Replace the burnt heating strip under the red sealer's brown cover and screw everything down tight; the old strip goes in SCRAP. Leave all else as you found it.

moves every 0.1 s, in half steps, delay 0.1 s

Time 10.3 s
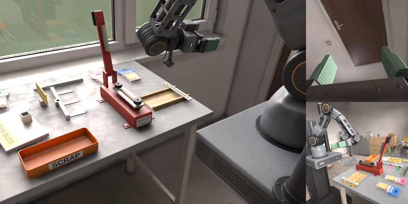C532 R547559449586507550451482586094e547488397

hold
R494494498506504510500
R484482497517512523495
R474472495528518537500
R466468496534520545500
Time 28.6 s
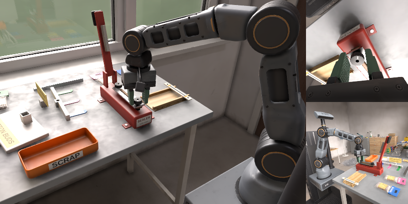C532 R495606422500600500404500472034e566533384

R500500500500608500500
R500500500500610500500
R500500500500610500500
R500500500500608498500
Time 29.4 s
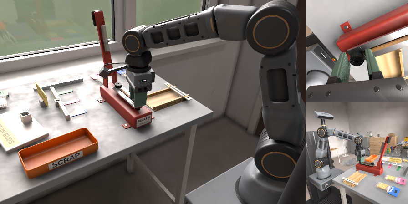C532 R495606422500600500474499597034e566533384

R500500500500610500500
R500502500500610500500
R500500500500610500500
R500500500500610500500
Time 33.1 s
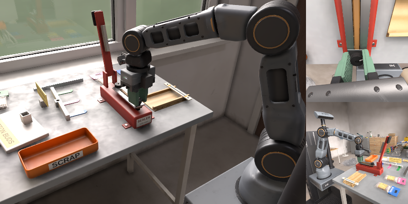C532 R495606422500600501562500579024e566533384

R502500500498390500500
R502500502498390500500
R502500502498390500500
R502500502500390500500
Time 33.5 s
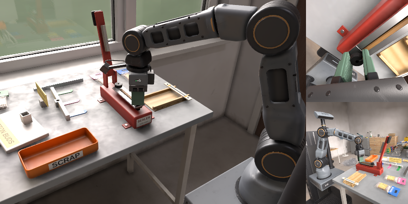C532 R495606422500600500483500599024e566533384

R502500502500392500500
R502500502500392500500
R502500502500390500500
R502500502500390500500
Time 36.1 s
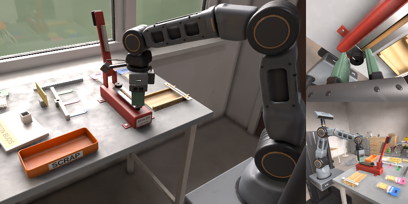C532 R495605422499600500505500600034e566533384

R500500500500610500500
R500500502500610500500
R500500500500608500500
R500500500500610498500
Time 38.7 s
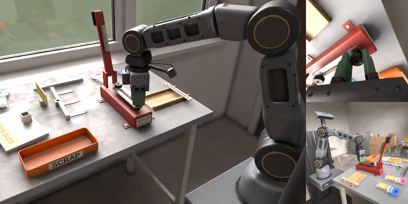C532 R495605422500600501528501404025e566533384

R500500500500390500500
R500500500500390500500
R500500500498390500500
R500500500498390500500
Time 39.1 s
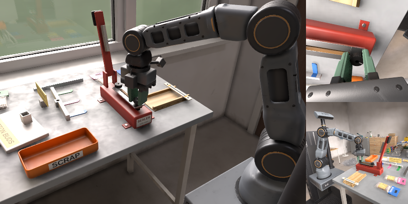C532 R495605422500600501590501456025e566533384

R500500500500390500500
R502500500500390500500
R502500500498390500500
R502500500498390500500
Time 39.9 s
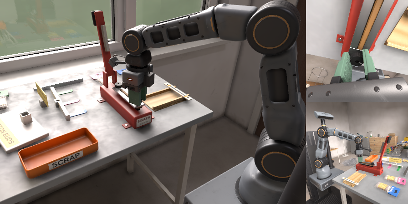C532 R494605422500600501535500594025e566533384

R502500502498390500500
R502500502498390500500
R502500502498390500500
R502500502498390500500
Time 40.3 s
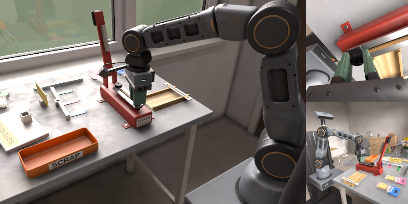C532 R494605422500600501454499589025e566533384

R502500502498392500500
R502500502500392500500
R502500502500394500500
R502500502500408500500
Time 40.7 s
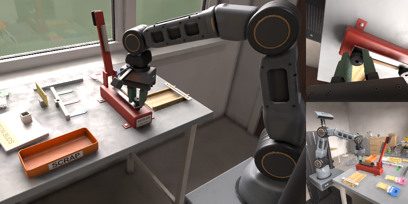C532 R495605422499600500403499526025e566533384

R500500502500428500510
R500500502500460500509
R500500502500486500500
hold
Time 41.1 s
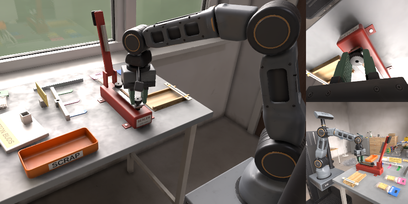C532 R495605422500600500404500473031e566533384

hold
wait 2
R500500500500546500500
R500500500500592500500
R500500500500608500500
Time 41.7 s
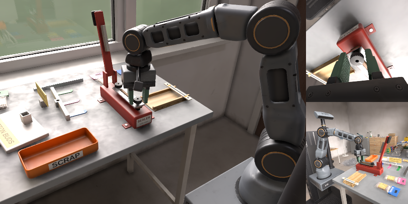C532 R495605422500600500401500486034e566533384

R500500500500610498500
R502500500500610498500
R500500500500610500500
R500498500502610500500
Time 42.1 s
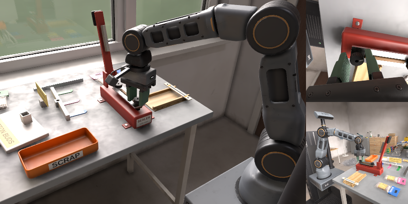C532 R495605422500600500423500563034e566533384

R500500500500610498500
R500500500500608500500
R500500502500608500500
R500500500500610500500
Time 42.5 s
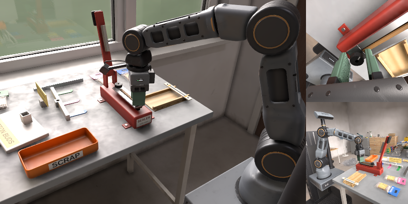C532 R495605422500600500495500600034e566533384

R500500500500610498500
R500500500500610498500
R500500500500610500500
R500500500502610500500
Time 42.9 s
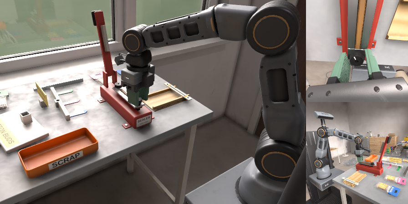C532 R495605422500600500570500571034e566533384

R500500500502610500500
R500500500500608500500
R502500500500608500500
R500500500500610500500
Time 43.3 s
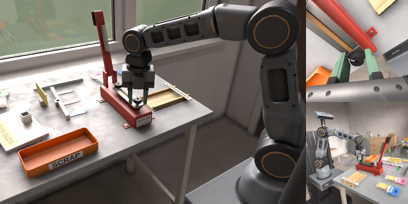C532 R495605422500600500600500496034e566533384

R500500500500610500500
R500498500500610500500
R500498500500610498500
R500500500500608498500
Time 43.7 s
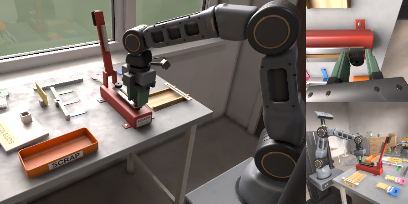C532 R495605422499600500564500423034e566533384

R500502500500606500466
R500500500502588500500
R500500500502564500500
R500500500500536500500
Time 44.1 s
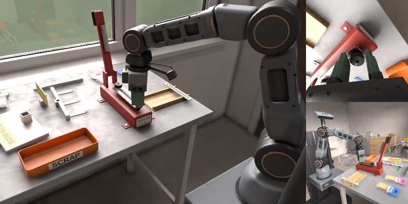C532 R495605422500600500494500400034e566533384

hold
hold
R500498502500500500500
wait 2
R500498502500454500500
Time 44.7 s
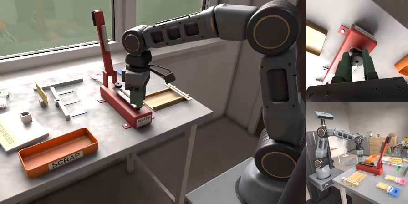C532 R495605422500600500478500403023e566533384

R500498502500408500500
R500498502500390500500
R500498502500388502500
R500498502498388502500
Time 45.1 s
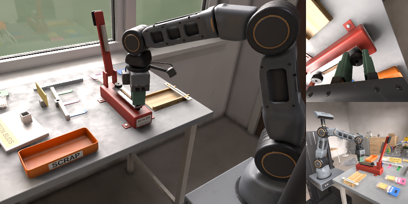C532 R495605422500600500531500405023e566533384

R500496502498388500500
R500496500500388500500
R500496500500390500500
R500496500500390500500
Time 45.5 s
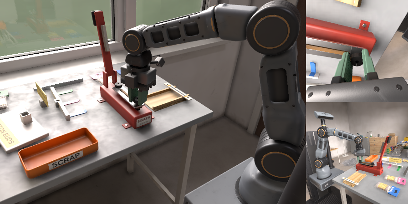C532 R495605422500600500591500459023e566533384

R500496500500390500500
R502496500498390500500
R502496500498390500500
R502496500500390500500
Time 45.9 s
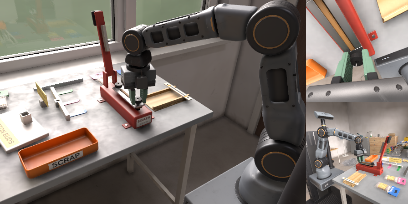C532 R495605422500600500591500540023e566533384

R502494500500390502500
R502494500498390500500
R502494502498390500500
R502494502500390502500
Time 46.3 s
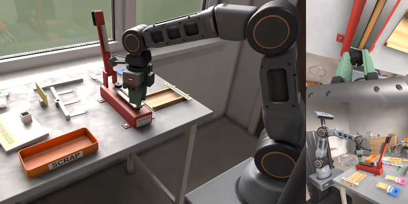C532 R494605422500600500531500595023e566533384

R502494502500390502500
R502494502498392500500
R502494502498392500500
R502494502498390500500
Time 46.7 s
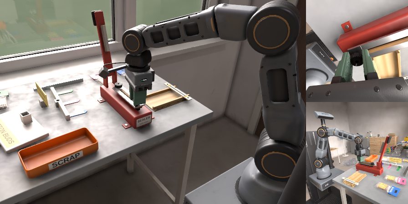C532 R495605422500600500451500587023e566533384

R502492502500390500500
R502492502500390500500
R502492502498394500500
R500500500498412500500
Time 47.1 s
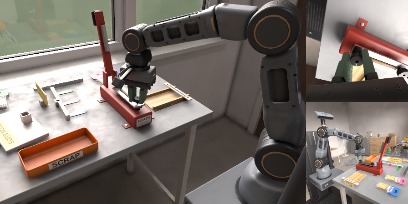C532 R495604422500600501403500522023e566533384

R500502500500434500500
R500500500500464500500
hold
hold
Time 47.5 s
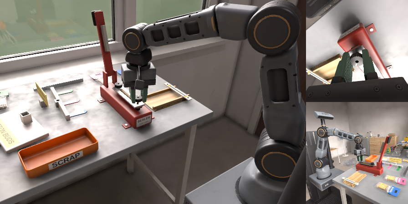C532 R495604422500600500404500473023e566533384

R502488500500522500500
R504476500500548500500
R512478503500564500500
R520490505500574500500
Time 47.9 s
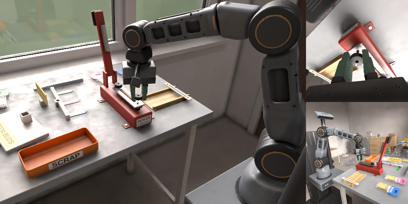C532 R495602422500600500401500490023e567533383

R528500507500580500500
R532506507500580500500
R532506509500580498500
R532506507502580498500
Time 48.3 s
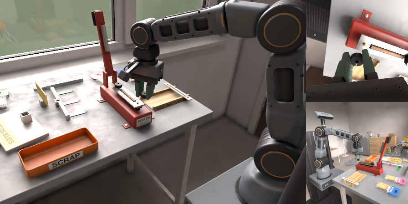C532 R501601424499600500411499546023e571531382

R532506507502582498500
R532506507500582500500
R528508509500580500500
R528508507500580500500
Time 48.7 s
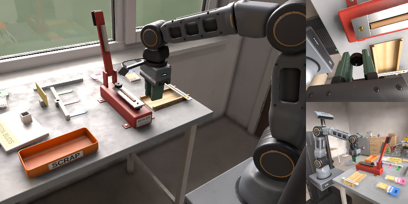C532 R508603425500600500455500589023e575530380

R526510505500580498500
R524512507500580498500
R528520509500580500500
R532530507500580500500
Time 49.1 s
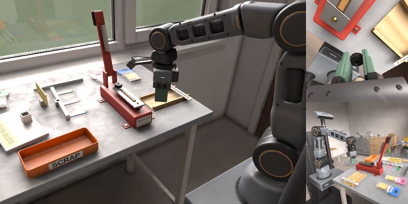C532 R514605426500600500514500599023e578530379

R530548507500576500500
R524564505502566498500
R518556503502548500500
R508540502500530500500
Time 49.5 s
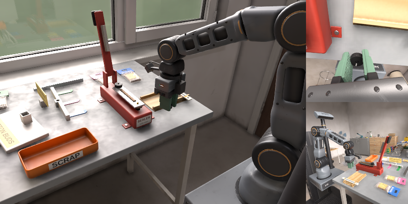C532 R520615428500600500565500576023e578530379

R504530502
R500524500500502500500
R500512500
R500504500500500500500
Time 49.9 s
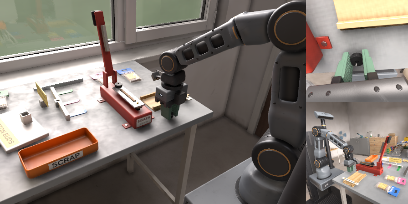C532 R521623428500600500575500566023e576530381

hold
hold
R500502500500500500517
hold
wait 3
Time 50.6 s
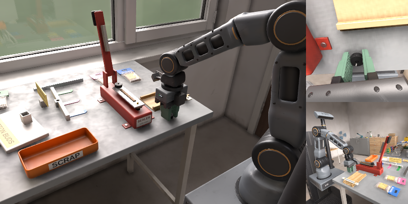C532 R521623428500600500575500566026e576530382

hold
hold
hold
R496468502500502500500
R490440504500508500500
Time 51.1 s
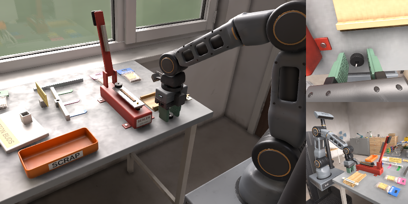C532 R521623428500600500575500566040e576530382

R476432509500538500497
R461438516500568500500
R449444520500582500500
R445450522500584500500
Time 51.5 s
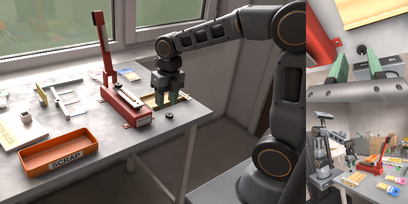C532 R516610430500600500590500543040e577530381

R443462523500586500500
R445474520500584500500
R445484518500584500500
R445490518500584500500
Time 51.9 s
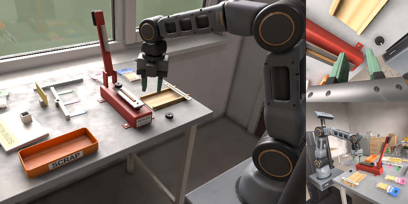C532 R504601435500600500598500480037e569533386

R443494519500586500500
R441496519500586500500
R443500521502584500500
R447504522502584500500
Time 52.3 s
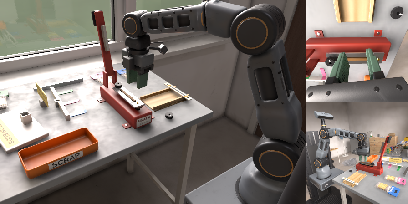C532 R491599439500600500566500425037e559537392

R449508524500584500500
R451512528500580500500
R463516524500566500500
R477518517502552500500
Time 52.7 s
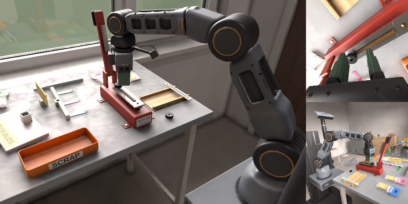C532 R480600445500600500510500400037e549544398

R490524510502540500500
R496528504500532502463
R500518502500518502500
R500504500
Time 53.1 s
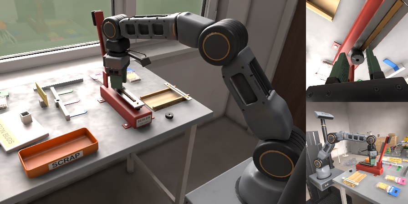C532 R477605447500600500477500403037e546548400

R500500500500500500500
hold
hold
hold
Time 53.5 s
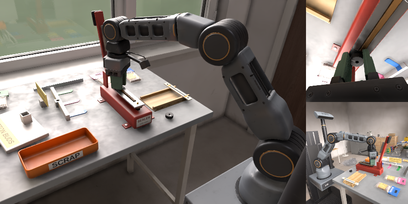C532 R477606447499600500474500403025e546548400

hold
R500500502500454500500
R500500500500408500500
R500500500500390500500
R500500500500388500500
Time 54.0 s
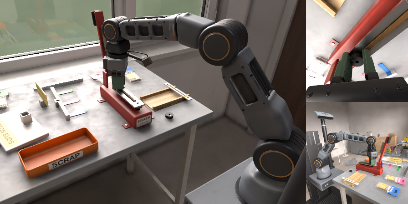C532 R477606447500600500507500400025e546548400

R500500500500390500500
R500500498500390500500
R502500498498390500500
R502500498498390500500
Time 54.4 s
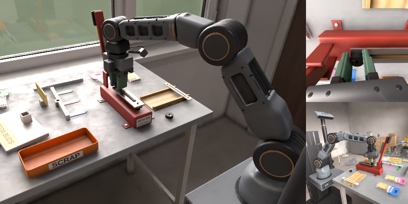C532 R477606447500600501579500439025e546548400

R502500498498390502500
R504500498498390500500
R504500498498390500500
R504500498498392500500
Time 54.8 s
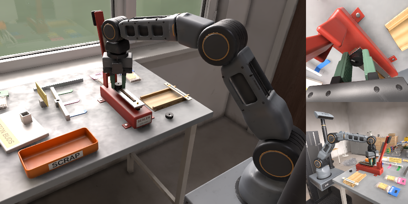C532 R476606447500600501598500518025e546548400

R504500498498390500500
R506500498498390500500
R506500498498390500500
R506500500498390500500
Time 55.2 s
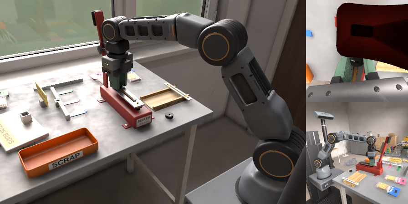C532 R476606447500600501553499585025e546548400

R506500500498390500500
R506500500498390500500
R506500500498392498500
R506500502500392498500
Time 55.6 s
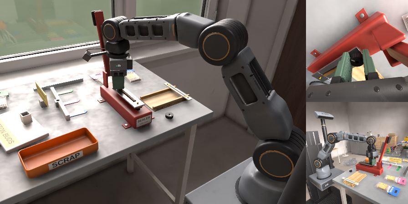C532 R476606447499600501473499596025e546548400

R506500502500390498500
R504500502500390498500
R504500502500390500500
R504500502500394500500
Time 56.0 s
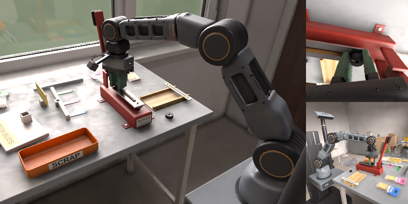C532 R476606447499600500411499545025e546548400

R504500504500410500500
R502500504500430500510
R502500504500460500500
R502500504500486500500
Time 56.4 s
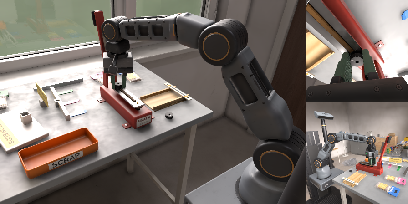C532 R476606447500600500402500479025e546548400

hold
R502500504500500500500
hold
hold
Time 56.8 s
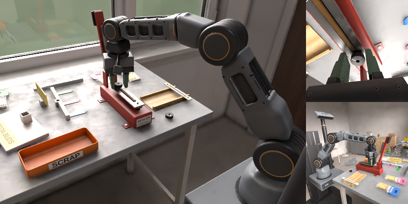C532 R477606448500600500404500472035e546548400

hold
hold
R500500498500546500500
R498500498500592500500
R498498500500610500500
